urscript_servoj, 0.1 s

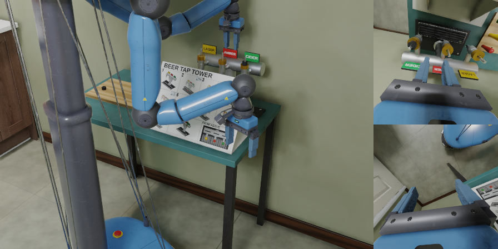R joints 41 -10 125 0 -113 -41, 290 -401 186, 1 -1 -100, 0 100 -1, 94. L joints -20 48 68 -4 -111 39, 662 20 338, 10 3 -99, -35 94 0, 33. Torso joints 771. Base. Camera -616 -1202 969, 55 66 -50, 76 -64 -1
servoj([0.7235, -0.1807, 2.1799, 0.0011, -1.9809, -0.7237]) # right
rq_move(0) # right
servoj([-0.3476, 0.8308, 1.1834, -0.0691, -1.9345, 0.6748]) # left
rq_move(167) # left
set_torso([0.771])
set_base([0.000, 0.000, 0.0000])

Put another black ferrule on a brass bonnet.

servoj([-0.2735, 0.7016, 1.3929, -0.1154, -1.9476, 0.5687]) # left
set_base([0.000, 0.000, -0.0003])
